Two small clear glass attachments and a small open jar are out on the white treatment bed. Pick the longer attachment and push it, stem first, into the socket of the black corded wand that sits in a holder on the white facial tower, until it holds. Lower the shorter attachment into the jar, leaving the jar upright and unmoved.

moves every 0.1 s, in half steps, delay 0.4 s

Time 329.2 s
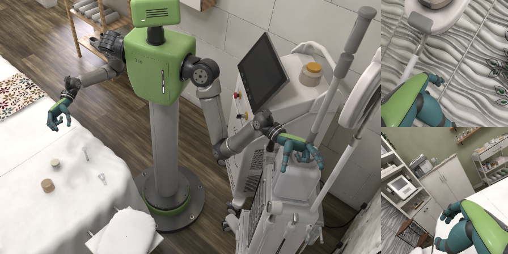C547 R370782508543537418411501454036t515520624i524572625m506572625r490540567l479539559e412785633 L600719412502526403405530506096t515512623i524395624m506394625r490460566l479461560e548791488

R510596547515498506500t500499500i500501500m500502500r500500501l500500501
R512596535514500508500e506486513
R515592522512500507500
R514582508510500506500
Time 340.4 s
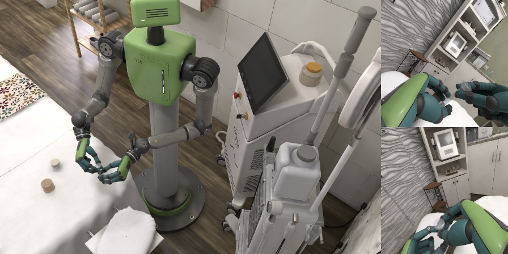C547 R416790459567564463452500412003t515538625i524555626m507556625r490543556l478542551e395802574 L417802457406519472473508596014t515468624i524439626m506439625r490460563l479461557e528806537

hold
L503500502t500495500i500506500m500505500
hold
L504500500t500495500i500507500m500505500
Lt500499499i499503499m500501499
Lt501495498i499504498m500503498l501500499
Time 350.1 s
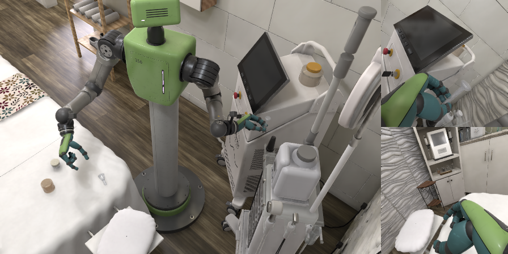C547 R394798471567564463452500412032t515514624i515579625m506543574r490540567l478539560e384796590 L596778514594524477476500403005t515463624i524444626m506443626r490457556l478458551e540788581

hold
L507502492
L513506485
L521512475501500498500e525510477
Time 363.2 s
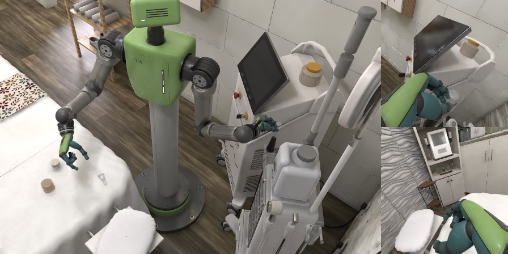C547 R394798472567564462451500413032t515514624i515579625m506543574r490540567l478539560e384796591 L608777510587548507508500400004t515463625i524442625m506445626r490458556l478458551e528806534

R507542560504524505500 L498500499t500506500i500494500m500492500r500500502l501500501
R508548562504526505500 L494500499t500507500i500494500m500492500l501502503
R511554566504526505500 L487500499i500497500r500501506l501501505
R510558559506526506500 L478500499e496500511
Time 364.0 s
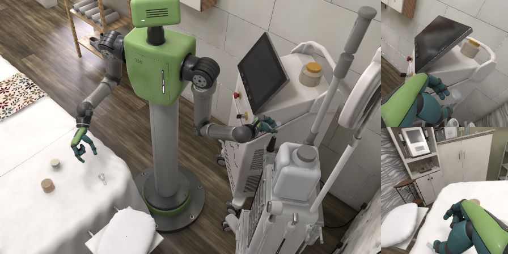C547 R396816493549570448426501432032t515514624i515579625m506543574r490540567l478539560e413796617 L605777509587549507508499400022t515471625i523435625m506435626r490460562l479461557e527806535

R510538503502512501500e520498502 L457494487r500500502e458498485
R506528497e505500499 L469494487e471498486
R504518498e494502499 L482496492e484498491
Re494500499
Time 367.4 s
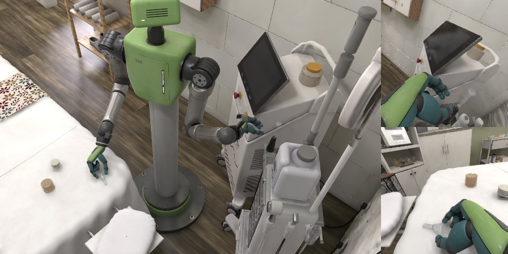C547 R406843488536573442415500447016t515525624i515569625m506543574r490540566l479539559e420798613 L589775505587548507508500400022t515472625i523435625m506435626r490460566l479461559e514805532

R485454489520486514500t500508499i501491499m500500497r500500497
R482452487524484518500t500510498i501491498m500500497l500500498
R476454486526484519500t501511498i502490498m500500497r500500497l500500498
R471458486526484519500i501489497m500500497l500500498
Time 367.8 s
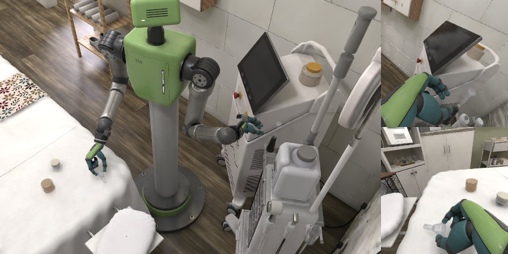C547 R405836487535578448418500443015t515525624i515567625m506544570r490540562l479539556e414798612 L589775505587548507508500400022t515472625i523435625m506435626r490460566l479461559e514805532

R468458484525482521500m500500497r500501497l500501498e426498439
R464464482524482523500t501511498m500500497l500501498e429494439
R463468481522482522500
R460472482521482524500m500501498r499501499l500501499
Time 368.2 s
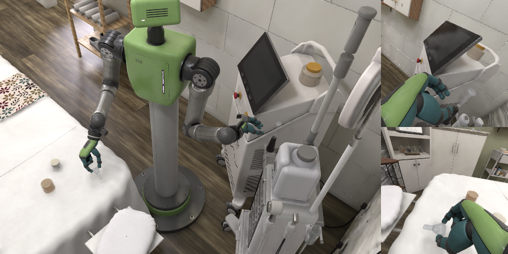C547 R399826485528590468425500434014t515526624i516567625m506544567r490540559l479540553e400800602 L589775505587548507508500400022t515472625i523435625m506435626r490460566l479461559e514805532

R458474481521484524500
R458478481520484525500
R458482481520482525500r500502499
R455484481517482526500
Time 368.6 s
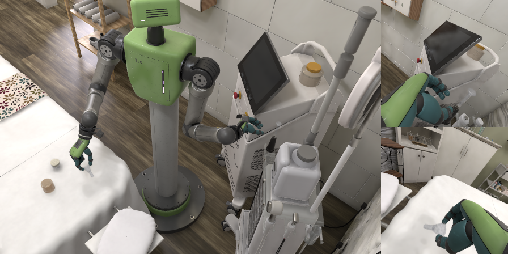C547 R390820482514598487435499424015t515526624i515567625m506544564r490541557l478541551e386798589 L589775505587548507508500400022t515472625i523435625m506435626r490460566l479461559e514805532

R455486481517484526500
R455490481516484528500
R455492481516484528500
R455494481515482530500
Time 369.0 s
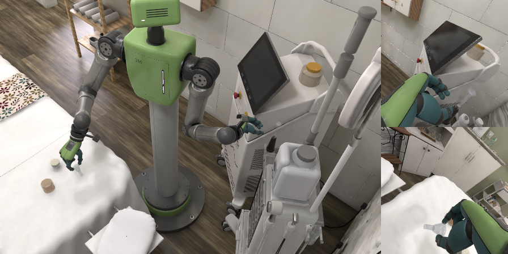C547 R380815479496600502446500416015t515526624i515567625m506545563r490543556l478542551e377794578 L589775505587548507508500400022t515472625i523435625m506435626r490460566l479461559e514805532

R455496481513482530500
R455500481511482529500
R454502483511484529500
R456504484511484529500
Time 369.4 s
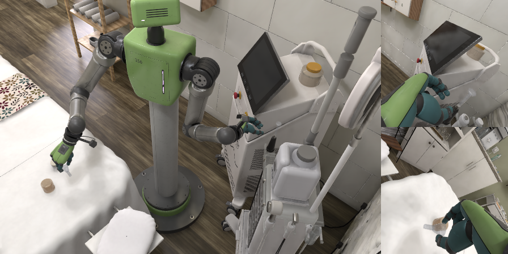C547 R369814475474596513457500410015t515526624i515567625m506545563r490543556l478542551e370789571 L589775505587548507508500400022t515472625i523435625m506435626r490460566l479461559e514805532

R461506484507484527500
R466510487507486525500
R471510490504490521500
R475512491503492515500
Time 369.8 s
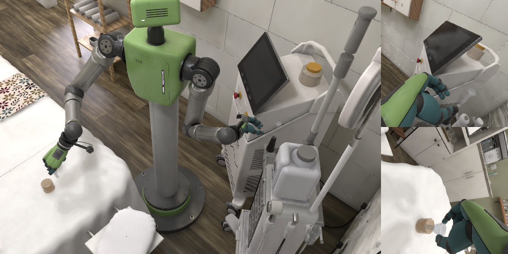C547 R358813471451586516469500405015t515526624i515567625m506545563r490543556l478542551e365785568 L589775505587548507508500400022t515472625i523435625m506435626r490460566l479461559e514805532

R479514493503494511500
R484514496
R492514498
hold
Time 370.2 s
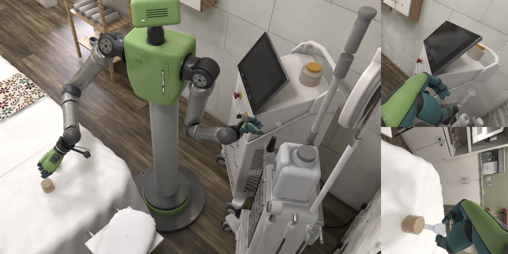C547 R351815469437576514477500403015t515526624i515567625m506545563r490543556l478542551e363783567 L589775505587548507508500400022t515472625i523435625m506435626r490460566l479461559e514805532

R500504500
hold
hold
R502508501
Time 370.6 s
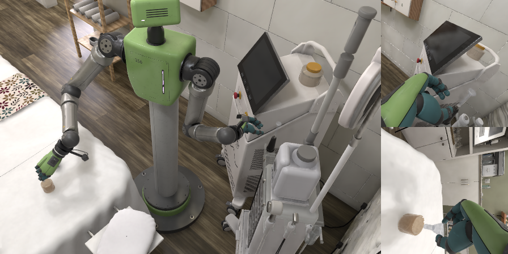C547 R349818468435575514479500402015t515526624i515567625m506545563r490543556l478542551e363783567 L589775505587548507508500400022t515472625i523435625m506435626r490460566l479461559e514805532

R503516502
R504526500
R504534500e503504502
R503534499
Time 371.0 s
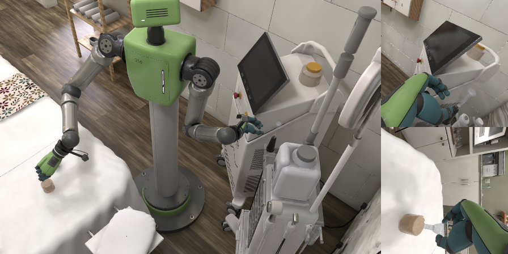C547 R349819468435575514478500402015t515526624i515567625m506545563r490543556l478542551e363783567 L589775505587548507508500400022t515472625i523435625m506435626r490460566l479461559e514805532

R500528500
R502526501
R500522500
R500516500
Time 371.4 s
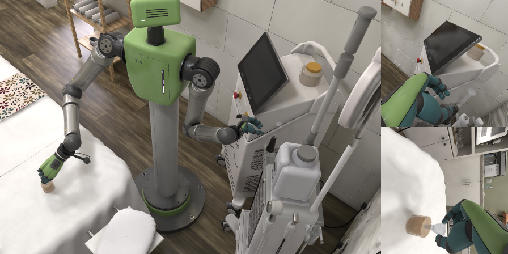C547 R349825468435575514478500402015t515526624i515567625m506545563r490543556l478542551e365784568 L589775505587548507508500400022t515472625i523435625m506435626r490460566l479461559e514805532

R500514500
R500510500
R500506500
hold
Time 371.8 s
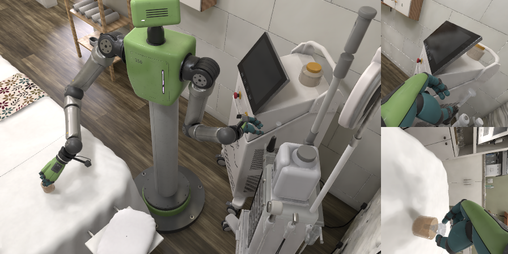C547 R350830468435575514478500402015t515526624i515567625m506545563r490543556l478542551e366785568 L589775505587548507508500400022t515472625i523435625m506435626r490460566l479461559e514805532

hold
hold
R500502500
R500504500
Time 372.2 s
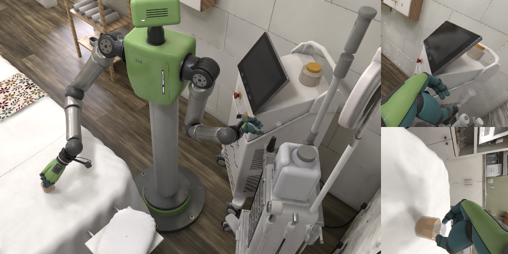C547 R350832468435575514479500402015t515526624i515567625m506545563r490543556l478542551e366786568 L589775505587548507508500400022t515472625i523435625m506435626r490460566l479461559e514805532

R500506500
hold
R500504500
R500504500
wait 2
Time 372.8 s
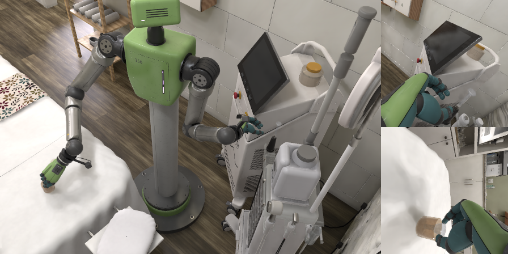C547 R349833468435575514478500402015t515526624i515567625m506545563r490543556l478542551e367786568 L589775505587548507508500400022t515472625i523435625m506435626r490460566l479461559e514805532

hold
hold
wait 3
R500498500t501510498i502491498
R500496500t500504499i501496499
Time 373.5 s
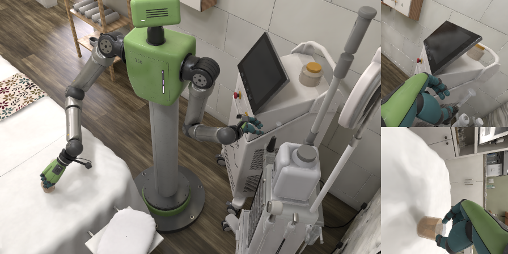C547 R350833468435575514479500402015t515526624i515567625m506545563r490543556l478542551e367786568 L589775505587548507508500400022t515472625i523435625m506435626r490460566l479461559e514805532

R500494500t500499500i500501500
R500494500
R500490500t500498500i499502500
R500482500t500498500i500502500
R503472499t500495500i500504500m500500501
R508460498t500491500i500510500m500499505r500499502l500498504
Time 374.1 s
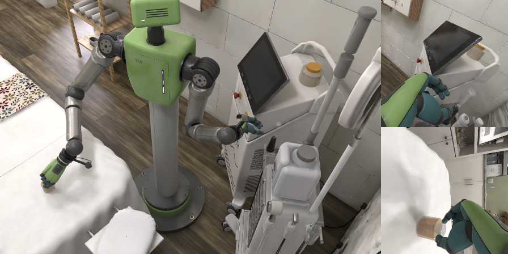C547 R350832468435575514479500402017t515524624i515568625m506545563r490543556l478542551e367786568 L589775505587548507508500400022t515472625i523435625m506435626r490460566l479461559e514805532

R518448497t500487500i500513500m500500506r500498506l500499503
R528440495i500511500m500500506r500498504l501498506
R537438491m500500506r500497504l501499504
R545440489m500499505r500498504l501499504
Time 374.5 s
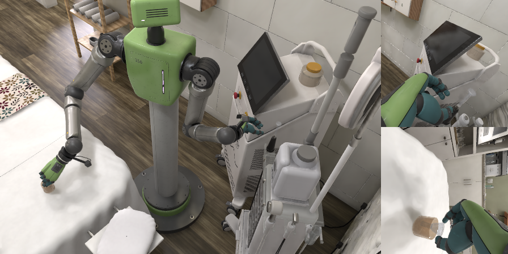C547 R350827468435575514479500402022t515521624i515572625m506545563r490543556l478542551e366785568 L589775505587548507508500400022t515472625i523435625m506435626r490460566l479461559e514805532

R543450490
R534462492m500500502l500500502
R521480496r500501501
Rr500501501
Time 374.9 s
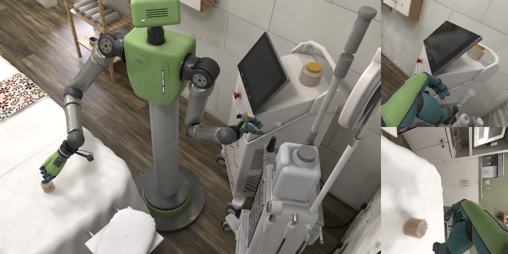C547 R357814467435575514479500402039t515510624i515584625m506544571r490540562l479539557e366785563 L589775505587548507508500400022t515472625i523435625m506435626r490460566l479461559e514805532

Rr500501501
R500500500r500500501
Rr500500501
hold
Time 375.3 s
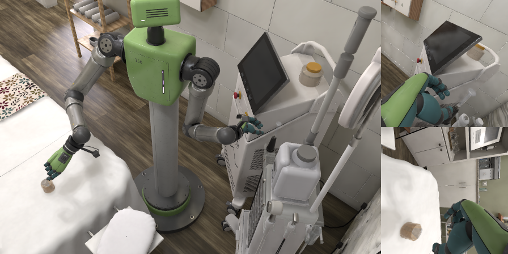C547 R363807465435575514479500402040t515509624i515584625m506544574r490540565l479539559e368785560 L589775505587548507508500400022t515472625i523435625m506435626r490460566l479461559e514805532

hold
hold
hold
hold
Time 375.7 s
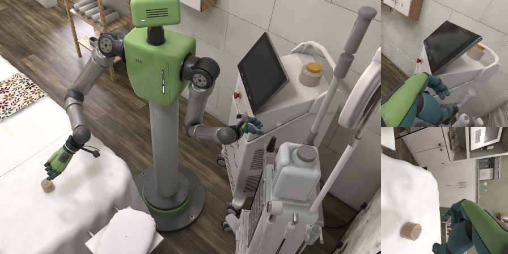C547 R363807465435575514479500402040t515509624i515584625m506544574r490540566l479539560e368785560 L589775505587548507508500400022t515472625i523435625m506435626r490460566l479461559e514805532

hold
hold
hold
hold
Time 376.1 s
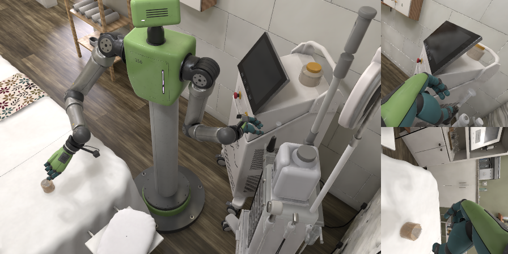C547 R363807465435575514479500402040t515509624i515584625m506544574r490540566l479539560e368785560 L589775505587548507508500400022t515472625i523435625m506435626r490460566l479461559e514805532

done
